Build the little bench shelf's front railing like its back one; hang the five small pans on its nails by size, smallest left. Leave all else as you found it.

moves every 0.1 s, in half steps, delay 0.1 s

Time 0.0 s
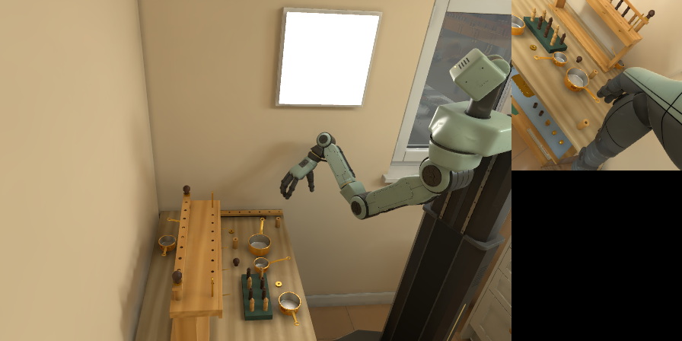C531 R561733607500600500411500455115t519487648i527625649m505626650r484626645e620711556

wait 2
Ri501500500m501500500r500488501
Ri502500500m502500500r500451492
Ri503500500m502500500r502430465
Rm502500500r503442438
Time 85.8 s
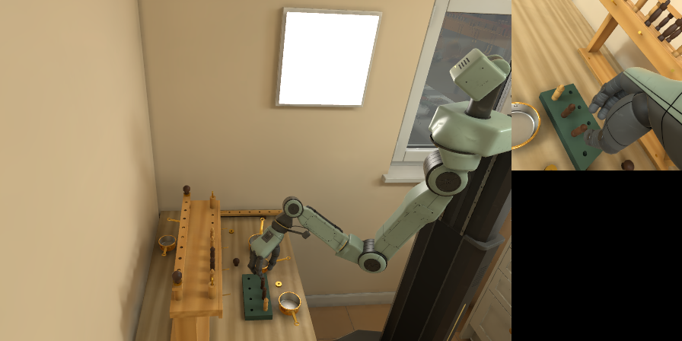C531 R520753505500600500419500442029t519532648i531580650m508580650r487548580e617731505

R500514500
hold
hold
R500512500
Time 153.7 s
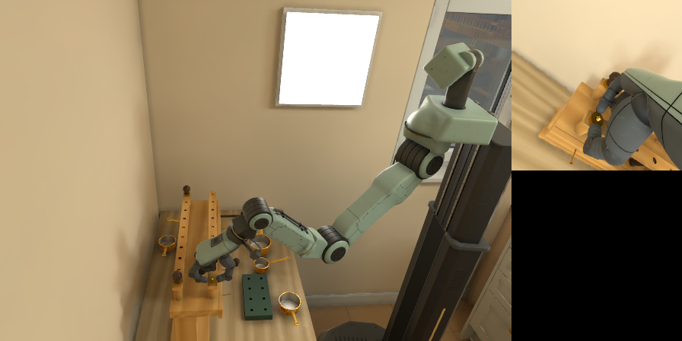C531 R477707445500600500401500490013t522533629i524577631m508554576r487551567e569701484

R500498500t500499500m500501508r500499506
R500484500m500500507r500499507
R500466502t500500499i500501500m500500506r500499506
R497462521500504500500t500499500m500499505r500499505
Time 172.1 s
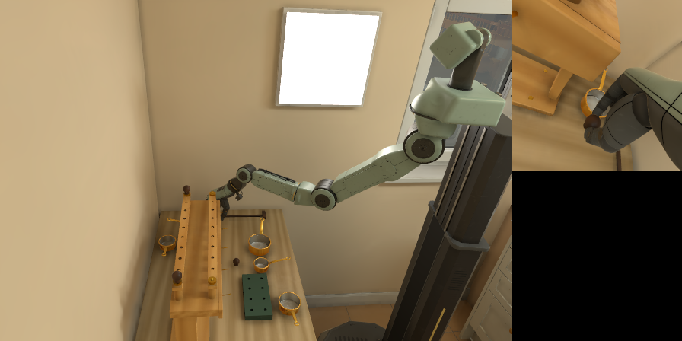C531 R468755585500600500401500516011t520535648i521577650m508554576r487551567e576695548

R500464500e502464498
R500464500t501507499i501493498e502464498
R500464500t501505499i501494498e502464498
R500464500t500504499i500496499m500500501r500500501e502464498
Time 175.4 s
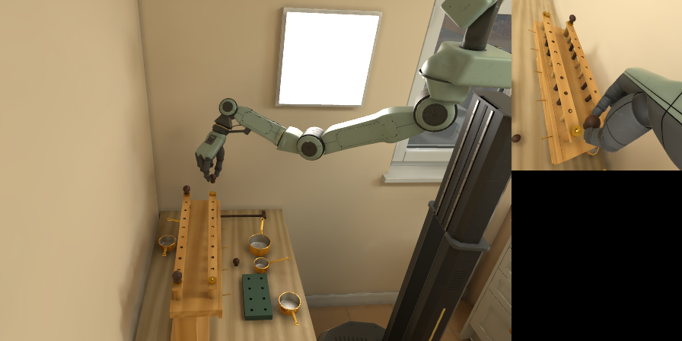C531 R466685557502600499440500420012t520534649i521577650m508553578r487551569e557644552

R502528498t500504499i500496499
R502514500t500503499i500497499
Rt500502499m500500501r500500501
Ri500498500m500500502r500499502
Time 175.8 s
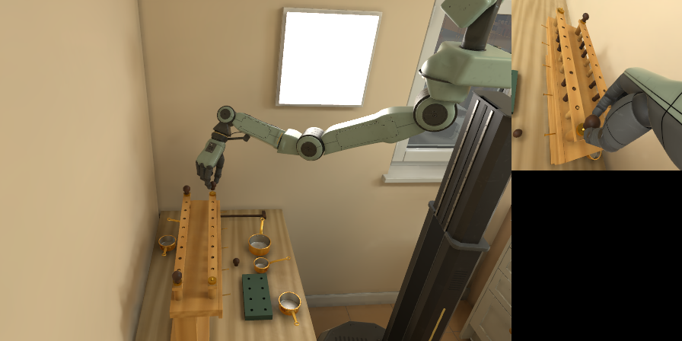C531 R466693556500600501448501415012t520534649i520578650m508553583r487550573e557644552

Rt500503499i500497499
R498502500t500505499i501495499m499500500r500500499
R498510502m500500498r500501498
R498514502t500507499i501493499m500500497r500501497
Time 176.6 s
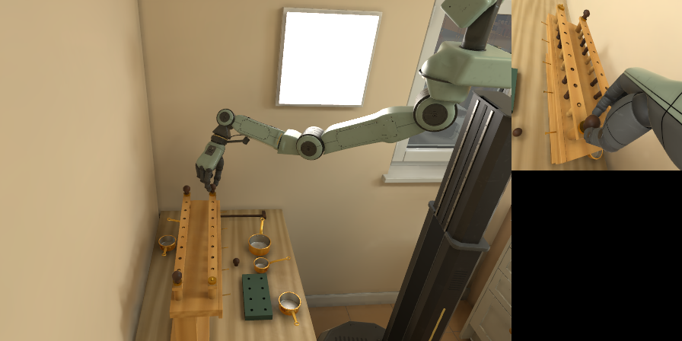C531 R466696556500600500447500415011t520535649i521577650m508553580r487550571e557643552

Rt500502499i500498499m500500502r500499502
Rm500500503r500499503
Rm500500503
Rt500505499i500496499
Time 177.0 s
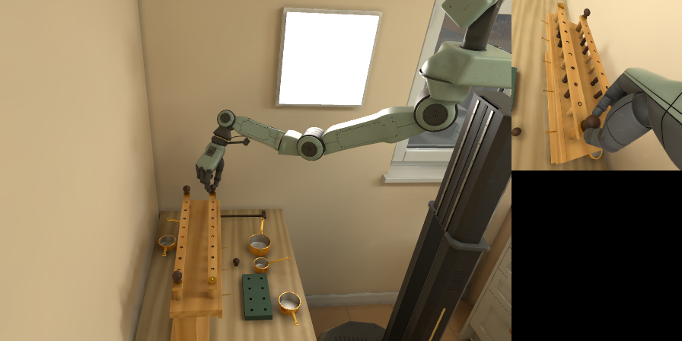C531 R466697556499600501447500415012t520534649i521577650m508553581r487550572e557644552

Rt501509498i501492498m500500499
R500500500500502500500t501512498i502490498m500500497r500501498
R500500500500512500500t501515496i502486496m500500496r500501497
R500500500500528500500t501516496i502485496m500500496r500501497
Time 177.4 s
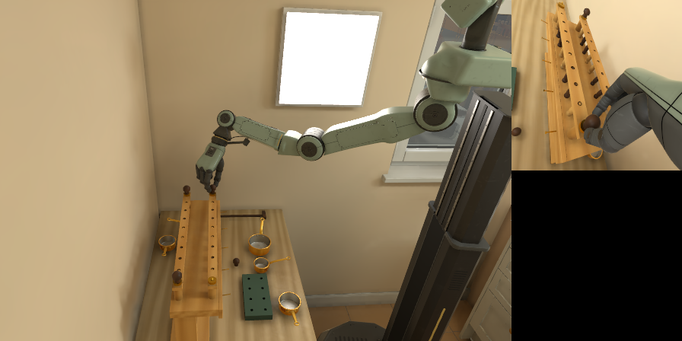C531 R466697557499600501447500415011t520534648i521577650m508553581r487550573e557644552

R500500500500544500500r500501497
R500500500500554500500t502519494i503482494m500501498r500501497
R500500500500562500500t503523493i504479493m500501498
R500500500500566500500t503526492i504475491
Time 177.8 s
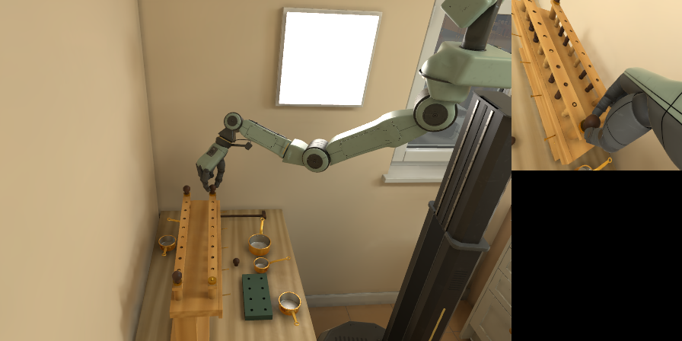C531 R466697557500600501424500435010t519535648i521576650m508553577r486552569e564655548

R500500498500568500500t504529490i505472489
R500500498500570500500t504532488i505469487
R500500498500568500500t505534487i505468486
R501500496500568500500
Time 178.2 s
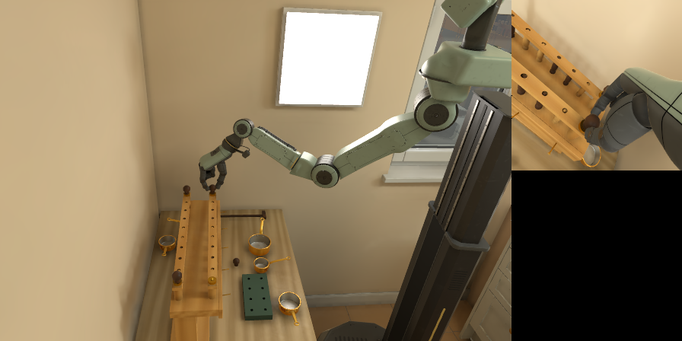C531 R466697557500600500402500482010t518536648i526575650m508554576r486552568e572667541

R500500498502568500500t509534487
R500500500502568500500
R500500500500568500500
R500500500500568500500t510534487i505469487
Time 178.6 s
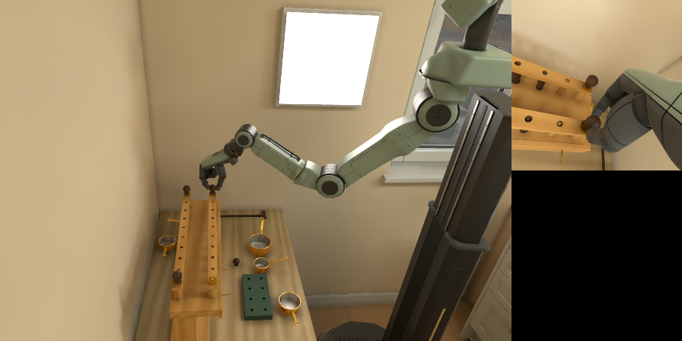C531 R466697557500600500406500534009t516536648i521575649m508554576r486552568e575671533

R500500500502570498500
R500500498502570498500
R498500496500572500500t511534487i500469486
R498500496500572500500
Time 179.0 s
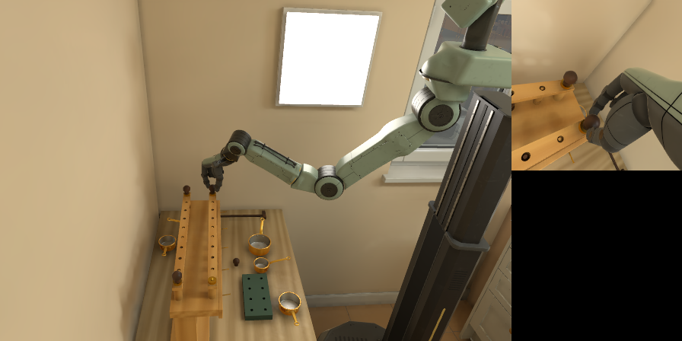C531 R467697557500600500436500577008t516536648i528575650m508554576r486552568e570668527

R498500498500572498500t514534487i500469486
R500500498500572498500
R500500498500566498500
R498500498500556498500t511535486i506470487
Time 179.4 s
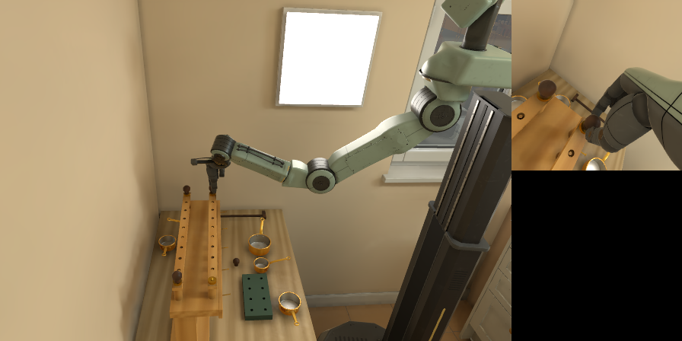C531 R467697557498600499486500599010t519535648i521575649m508554576r486552568e560658522

R496500499500550498500
R494500499500542498500t506535486
R494500499500534498500
R494500501498530498500t503530489i505472489
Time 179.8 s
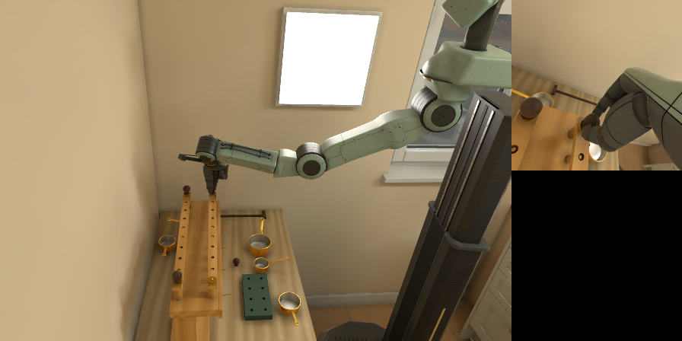C531 R467697556499600500525500597009t524536648i521575650m508554576r486552568e550643522

R494500501498524498500t502514496i502487496
R496500501500516500500t501500500i500499500
R496500502500508500500t501499500i500499500
R498500502t501499500i500500499
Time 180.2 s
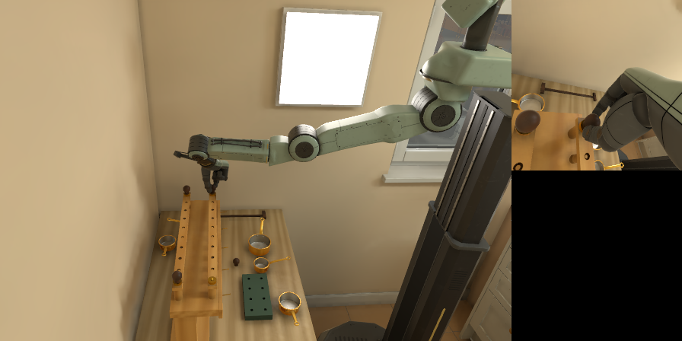C531 R467697556500600500541500591010t523536648i521577650m508554576r486552568e543629522

Rt501499500
Rt501499500i500501500
Rt500495500i499505501m500500502r500499502
Rt497495500i499506501r500498506
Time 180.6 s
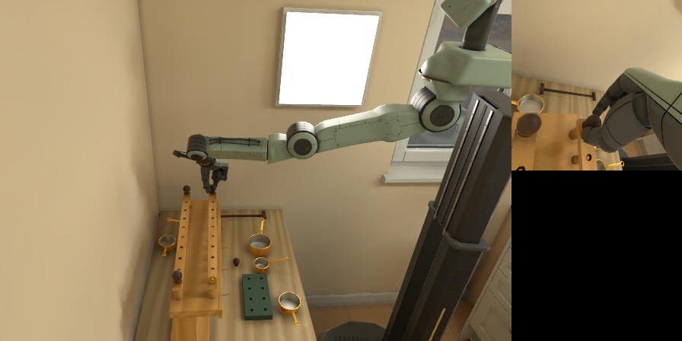C531 R466697557499600500543500590014t524533649i521578649m508554576r486552568e542627523

Rt496497500i499503500m500499508r500497508
R500500500500494500500m500499505r500498508
R500500500500486500500t498501500i500499500m500501506
R502500500500478500500m500501505r500500503
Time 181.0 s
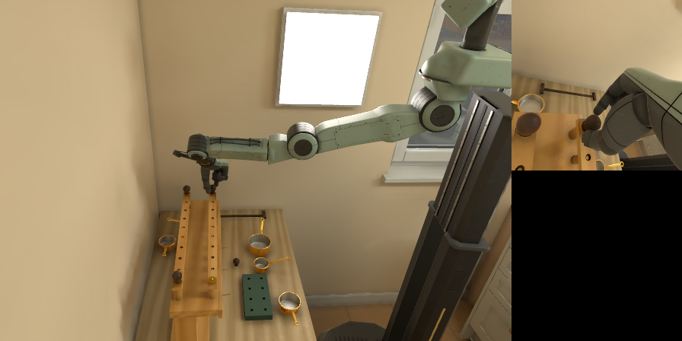C531 R466697557499600500541500591020t521529649i520583650m508552582r487548576e543629522

R500500500500472500500m500501504r500500502
R502502500498468500500m500500503
R500500502490464501500
R501500506482462502500m499500502
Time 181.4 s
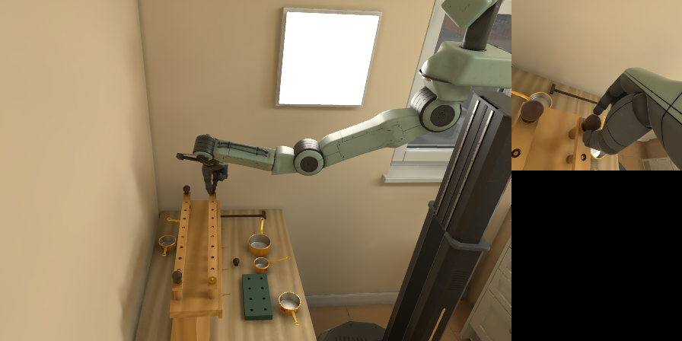C531 R467697556500600499522501598019t520530649i520583650m508553587r487548579e550643522

R499500508476460503500m499499502
R499502506472450500500
R497502506471438496500
R495502505475430493500
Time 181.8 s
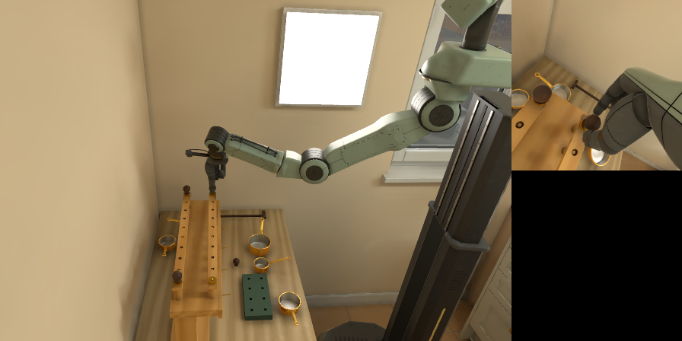C531 R467697557502598482489518598019t520530649i520583650m508552589r487548579e557653528

R492502503479426491500
R492500501487424494500
R494500499494424499500
R496500497498424500500
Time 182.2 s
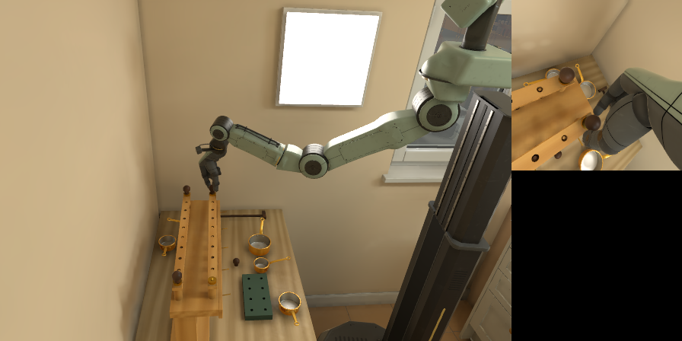C531 R466697557519594473447533578018t520530649i520583650m508552590r487548579e557652535

R497498494500424500500
R497498494500424500500
R497500494500424500500
R497500494500424500500
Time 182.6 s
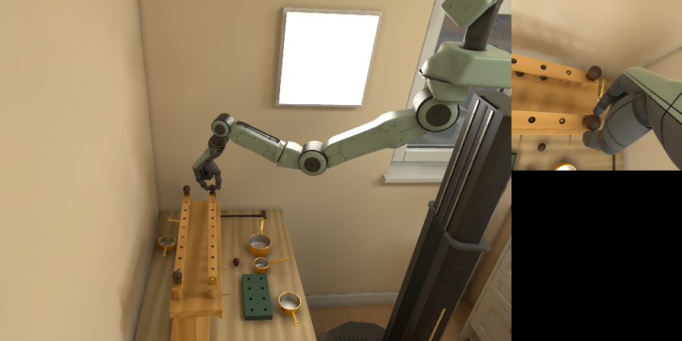C531 R466697557532594488413534535018t520530649i520583650m508552590r487548579e557650538

R499500494500424500500
R501498494498424502500
R503500494498426500500
R501500496500426500500
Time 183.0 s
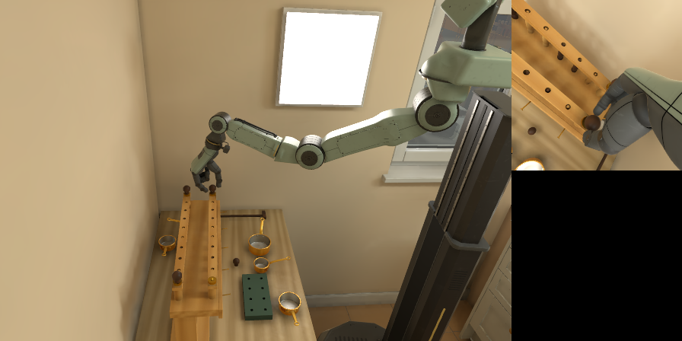C531 R465697556532594510410534473018t520530649i520583650m508552590r487548579e555646541

R501500496500424500500
R503500496500424500500
R505498495500426500500
R505500495506424497500
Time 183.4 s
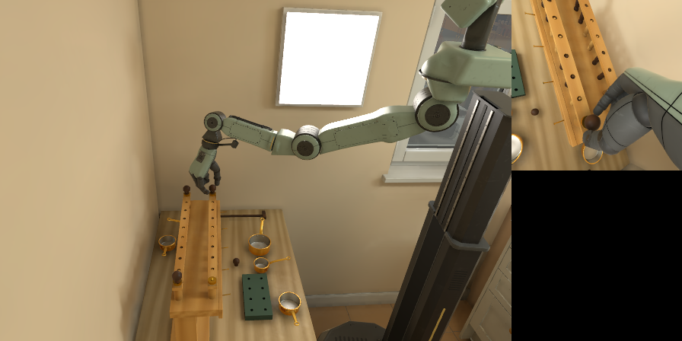C531 R465697556522594526439534428018t520530649i520583650m508552590r487548579e550637543

R505500495511424494500
R505500495512424496500
R505500495506422499500
R508500499500422500500
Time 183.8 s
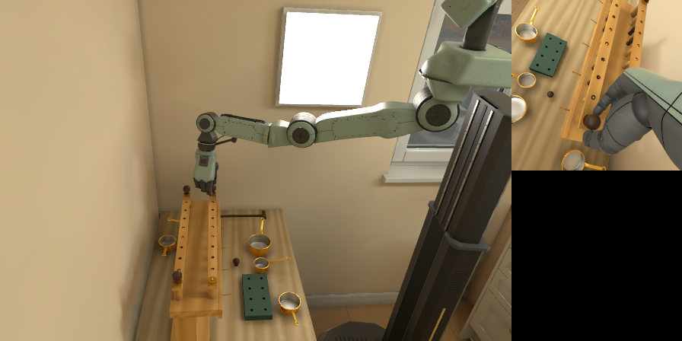C531 R466697556504591540489540409018t520530649i520583650m508552590r487548579e545625541

R508498501500422500500
R508498503500422500500
R508500501500422500500
R506500503502422500500
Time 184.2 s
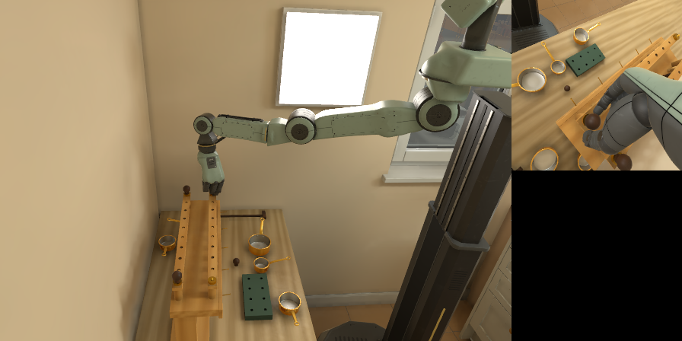C531 R466697556483591537537541416018t520530649i520583650m508552590r487548579e543622539

R506500503502422498500t499501500i500498500
R504500503502434498500t500505500i501495500
R502500504500454500500t500505500i501494500
R502500502500474500500t500505500i500494500
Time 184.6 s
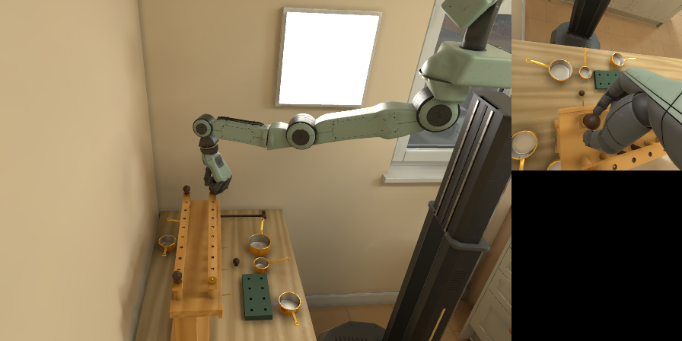C531 R467697556464591520580541455016t519531649i520581650m508552589r487548579e544626537

Rt500504500i500499500
R500500500t500504499i501494498
Rt501517495i503481494m500500497r500500498
Rt502529489i505469488m501500496r500500496
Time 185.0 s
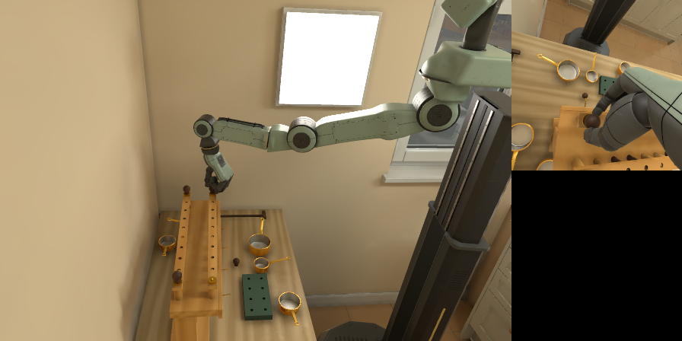C531 R467697556462591515584541465012t520535649i521579651m507552590r487548579e545628537

Rt503534487i506465486
Rm500500496r500500496
Ri507465485m500500496r500500497
R502498500m500500496r500500497
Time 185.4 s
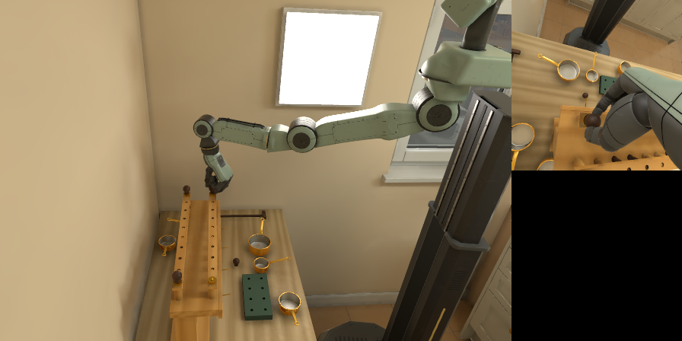C531 R467697556462591516584541465009t520537648i521577650m508552585r487548575e545628536

Rm500500496r500501497
hold
Rm500500496r500501497
hold
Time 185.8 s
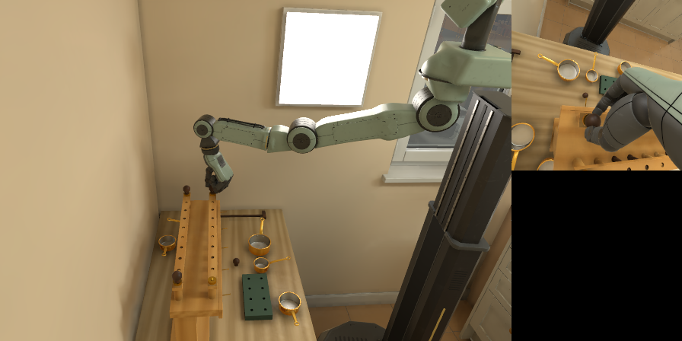C531 R467697556462591516584541465009t520537648i521577650m508553580r487549572e545629536

Rm500501497r500501497
R502498500500506500500
R502498498500520498500
R499500496500538498500r500501499
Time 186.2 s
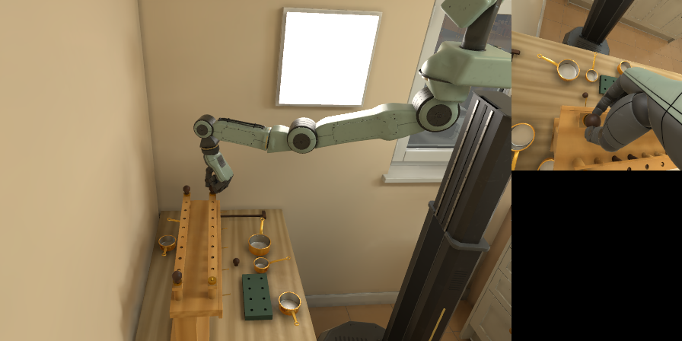C531 R467697556462591517583542463009t519537648i521577650m508553576r487550568e545629536

R498500496498558500500
R498500496498570500500
R495500495498574498500
R496500497498578498500
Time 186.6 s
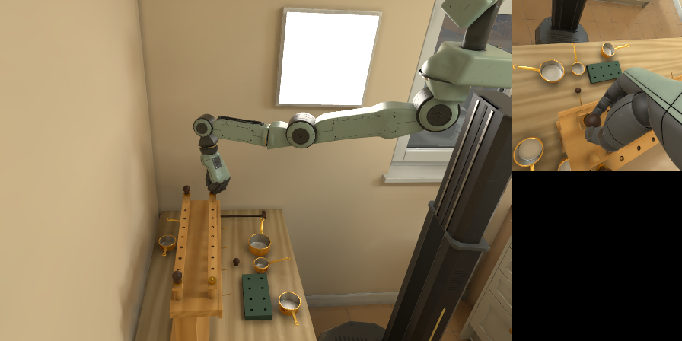C531 R466697556471591530562542433009t519537648i521577650m508554576r486551567e544624538

R496500497498578500500
R494500499498576500500
R494500499498574500500
R494500501498574500500
